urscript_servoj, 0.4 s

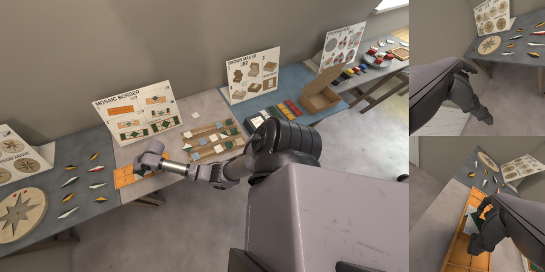R joints 11 -1 87 15 -64 -27, 536 -223 43, 0 0 -100, 91 41 0, 26, tips 15 18 109, 23 73 110, 5 45 63, -12 42 56, -28 40 51. L joints 27 -1 109 -1 -99 0, 564 267 289, 0 0 -100, -100 0 0, 72, tips 15 12 123, 26 -105 125, 5 -44 74, -11 -40 66, -27 -38 60. Torso joints 573. Base. Head -78 61. Camera 173 -64 848, 10 -47 -88, -98 -20 0
servoj([0.1872, -0.0111, 1.5198, 0.2616, -1.1208, -0.4678]) # right
rq_move(185) # right
set_thumb([0.015, 0.018, 0.109]) # right
set_index([0.023, 0.073, 0.110]) # right
set_middle([0.005, 0.045, 0.063]) # right
set_ring([-0.012, 0.042, 0.056]) # right
set_little([-0.028, 0.040, 0.051]) # right
servoj([0.4700, -0.0162, 1.9064, -0.0178, -1.7298, -0.0064]) # left
rq_move(65) # left
set_thumb([0.015, 0.012, 0.123]) # left
set_index([0.026, -0.105, 0.125]) # left
set_middle([0.005, -0.044, 0.074]) # left
set_ring([-0.011, -0.040, 0.066]) # left
set_little([-0.027, -0.038, 0.060]) # left
set_torso([0.573])
set_base([0.000, 0.000, 0.0000])
set_head([-1.3690, 1.0669])

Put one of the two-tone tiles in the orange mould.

servoj([0.1945, -0.0117, 1.4429, 0.2754, -1.0485, -0.4972]) # right
rq_move(225) # right
set_thumb([0.017, 0.030, 0.106]) # right
set_index([0.022, 0.062, 0.105]) # right
set_middle([0.005, 0.045, 0.062]) # right
set_ring([-0.012, 0.043, 0.056]) # right
set_little([-0.027, 0.040, 0.052]) # right
servoj([0.4701, -0.0148, 1.9065, -0.0147, -1.7309, -0.0049]) # left
set_index([0.026, -0.104, 0.124]) # left
set_middle([0.005, -0.044, 0.075]) # left
set_ring([-0.011, -0.040, 0.067]) # left
set_base([0.000, 0.000, 0.0003])
set_head([-1.3672, 1.0669])
